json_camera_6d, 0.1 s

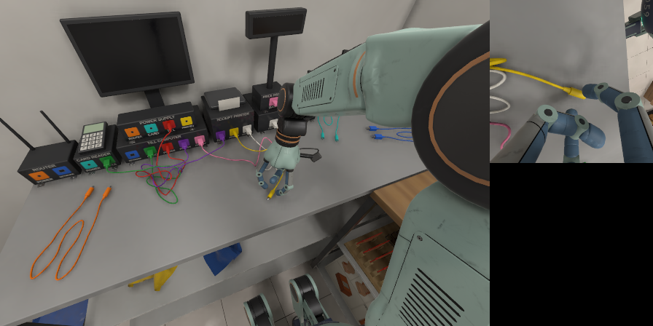R 87 67 565, -12 81 58, -52 44 -73, 36, tips 0 28 103, 21 12 147, -21 13 147. Base. Head -21 47. Camera 490, 0 -68 -73
{"arm": {"position": [0.087, 0.067, 0.565], "rotation": [0.845, 0.386, -0.370, -0.522, 0.443, -0.729], "gripper": 0.036, "thumb": [0.000, 0.028, 0.103], "index": [0.021, 0.012, 0.147], "middle": [-0.021, 0.013, 0.147]}, "base": [0.000, 0.000, 0.000], "head": [-0.360, 0.820]}

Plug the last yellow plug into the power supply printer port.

{"arm": {"position": [0.088, 0.070, 0.568], "rotation": [0.848, 0.382, -0.366, -0.516, 0.446, -0.731], "gripper": 0.036, "thumb": [0.000, 0.028, 0.103], "index": [0.022, 0.012, 0.147], "middle": [-0.021, 0.012, 0.147]}, "base": [0.000, 0.000, 0.000], "head": [-0.360, 0.820]}
